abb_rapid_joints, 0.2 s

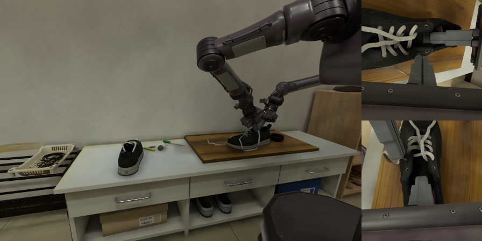R joints 63 24 -88 69 -53 13 -151, 494 14 513, -12 59 -80, 98 19 -1, 0. L joints 65 52 -103 106 -23 -8 -44, 449 62 531, 25 -59 -77, 3 -79 62, 1. Torso joints 470. Base. Camera -331 704 808, 94 -25 -25, -25 -97 2
T_ROB_R: MoveAbsJ [62.6,24.2,-88.5,69.3,-53.2,12.9,-150.7], vmax, fine, tool0;
T_ROB_R: g_MoveTo 0.0;
T_ROB_L: MoveAbsJ [64.9,52.0,-103.4,106.1,-22.9,-7.8,-44.1], vmax, fine, tool0;
T_ROB_L: g_MoveTo 0.8;
Set_torso [470.1];
Set_base [0.0,0.0,0.0];

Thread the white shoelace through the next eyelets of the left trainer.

T_ROB_R: MoveAbsJ [62.6,24.2,-88.5,69.2,-53.1,13.0,-150.9], vmax, fine, tool0;
T_ROB_R: g_MoveTo 0.5;
T_ROB_L: MoveAbsJ [60.9,54.2,-104.7,108.3,-12.4,-11.9,-52.0], vmax, fine, tool0;
T_ROB_L: g_MoveTo 0.3;
Set_base [0.1,0.0,0.0];
